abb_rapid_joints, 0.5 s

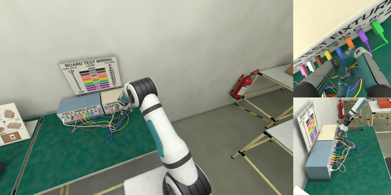R joints -12 52 88 -36 13 -138, 773 116 938, 51 -3 -86, -86 -7 -51, 39, tips 0 28 100, 11 -1 143, 16 22 109, -16 22 108, -12 -1 144. Torso joints 780. Base. Camera 22 161 1731, 69 -24 -68, -32 -95 0
MoveAbsJ [-11.7,51.6,87.7,-35.8,12.7,-138.5], vmax, fine, tool0;
g_MoveTo 39.1;
Set_thumb [0.0,28.0,99.8];
Set_index [11.1,-0.7,142.7];
Set_middle [16.1,22.2,108.6];
Set_ring [-16.0,22.1,108.2];
Set_little [-11.7,-1.1,143.7];
Set_torso [779.6];
Set_base [0.0,0.0,0.0];

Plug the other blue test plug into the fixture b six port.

MoveAbsJ [-11.6,52.1,86.6,-34.5,13.1,-139.9], vmax, fine, tool0;
g_MoveTo 39.4;
Set_thumb [0.0,28.5,99.8];
Set_index [-1.6,-1.0,135.4];
Set_middle [15.7,22.2,109.0];
Set_ring [-15.6,22.2,107.8];
Set_little [0.7,-0.5,136.7];
